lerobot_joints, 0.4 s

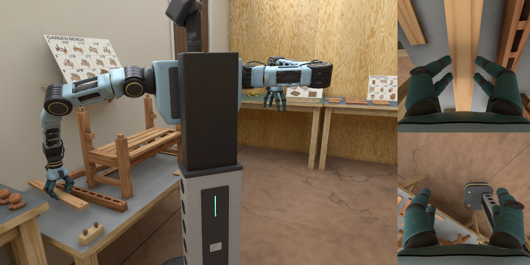R joints 91 130 -80 134 -83 98 5, 218 -468 411, 0 0 -100, -100 0 0, 112, tips 19 -66 131, 19 66 131, -19 66 131, -19 -66 131. L joints 31 82 -84 68 -74 40 -72, 275 603 76, -2 0 -100, 63 -78 -1, 38, tips 18 26 130, 19 -28 131, -19 -28 131, -19 27 131. Torso joints 714. Base. Camera -915 273 648, 92 -27 -27, -28 -96 -3
{"right_j1.pos": 90.6, "right_j2.pos": 130.1, "right_j3.pos": -79.8, "right_j4.pos": 134.1, "right_j5.pos": -82.9, "right_j6.pos": 97.9, "right_j7.pos": 4.5, "right_grip.pos": 100, "right_thumb_x.pos": 18.6, "right_thumb_y.pos": -65.9, "right_thumb_z.pos": 131.1, "right_index_x.pos": 18.6, "right_index_y.pos": 65.7, "right_index_z.pos": 131.2, "right_middle_x.pos": -18.6, "right_middle_y.pos": 65.8, "right_middle_z.pos": 131.2, "right_ring_x.pos": -18.6, "right_ring_y.pos": -65.8, "right_ring_z.pos": 131.2, "left_j1.pos": 30.9, "left_j2.pos": 82.0, "left_j3.pos": -83.7, "left_j4.pos": 68.4, "left_j5.pos": -74.3, "left_j6.pos": 40.3, "left_j7.pos": -72.4, "left_grip.pos": 34, "left_thumb_x.pos": 18.1, "left_thumb_y.pos": 26.4, "left_thumb_z.pos": 130.1, "left_index_x.pos": 18.6, "left_index_y.pos": -28.0, "left_index_z.pos": 131.1, "left_middle_x.pos": -18.6, "left_middle_y.pos": -27.9, "left_middle_z.pos": 131.1, "left_ring_x.pos": -18.6, "left_ring_y.pos": 26.6, "left_ring_z.pos": 130.7, "t1.pos": 714.5, "forward.pos": 0.0, "left.pos": 0.0, "turn_left.pos": 0.0}

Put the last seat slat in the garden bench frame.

{"right_j1.pos": 90.7, "right_j2.pos": 130.1, "right_j3.pos": -79.8, "right_j4.pos": 134.1, "right_j5.pos": -82.9, "right_j6.pos": 97.9, "right_j7.pos": 4.5, "right_grip.pos": 100, "right_thumb_x.pos": 18.6, "right_thumb_y.pos": -65.8, "right_thumb_z.pos": 131.2, "right_index_x.pos": 18.6, "right_index_y.pos": 65.7, "right_index_z.pos": 131.2, "right_middle_x.pos": -18.6, "right_middle_y.pos": 65.7, "right_middle_z.pos": 131.2, "right_ring_x.pos": -18.6, "right_ring_y.pos": -65.7, "right_ring_z.pos": 131.2, "left_j1.pos": 41.9, "left_j2.pos": 92.3, "left_j3.pos": -73.0, "left_j4.pos": 84.0, "left_j5.pos": -82.3, "left_j6.pos": 72.9, "left_j7.pos": -48.0, "left_grip.pos": 21, "left_thumb_x.pos": 18.2, "left_thumb_y.pos": 1.5, "left_thumb_z.pos": 121.1, "left_index_x.pos": 18.6, "left_index_y.pos": 10.4, "left_index_z.pos": 113.4, "left_middle_x.pos": -18.6, "left_middle_y.pos": 10.5, "left_middle_z.pos": 113.5, "left_ring_x.pos": -18.6, "left_ring_y.pos": -10.4, "left_ring_z.pos": 113.2, "t1.pos": 714.5, "forward.pos": 0.2, "left.pos": -0.1, "turn_left.pos": 0.0}
